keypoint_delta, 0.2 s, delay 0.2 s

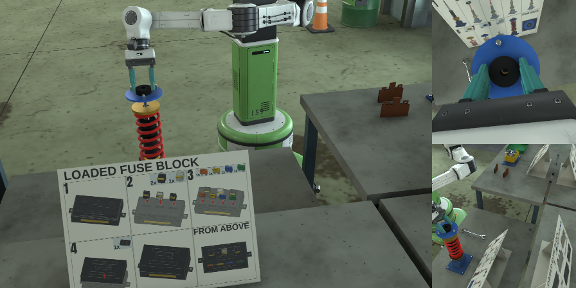R -265 657 1434, 5 90 -43, -99 0 -11, 51. Base. Camera 1079, -2 53 85, 100 4 0

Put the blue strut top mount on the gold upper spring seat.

R500510499490500500509500502 B500500500
